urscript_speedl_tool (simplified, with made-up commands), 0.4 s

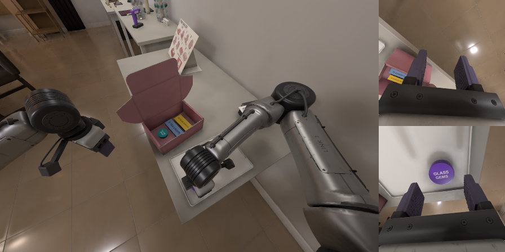R 26 470 96, 0 100 0, 49 0 -87, 70. L -286 372 181, 0 100 0, -93 0 36, 50. Base. Head -22 55. Camera 534, 0 82 58, 100 0 0

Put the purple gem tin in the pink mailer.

right: speedl(in_tool([0.004, 0.000, 0.045, 0.00, 0.00, 0.00]), a=5)
right: rq_move(64)
left: speedl(in_tool([0.000, 0.000, 0.000, 0.00, 0.00, 0.00]), a=5)
left: rq_move(120)
set_base([0.000, 0.000, 0.000])
set_head([0.00, 0.00])
